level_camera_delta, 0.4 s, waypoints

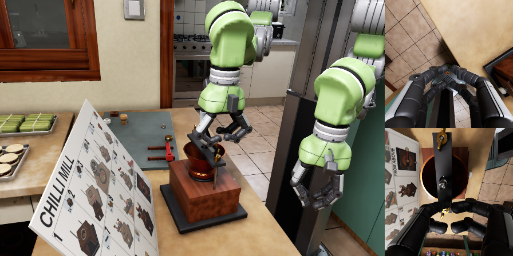R 70 294 547, 0 100 0, 93 0 36, 1, tips 0 -6 149, 18 11 109, -18 11 109, -18 -11 108. L 275 374 481, 0 100 0, -94 0 33, 4, tips 18 10 147, 18 -10 147, -18 -10 147, -18 10 147. Base. Camera 490, 2 42 91, 100 -5 0

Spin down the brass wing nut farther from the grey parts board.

R517501479501500500499t500507497i500500500m500500500r500500500 L500500500500500500499t500500499i500500500m500500500r500500500 B500500500
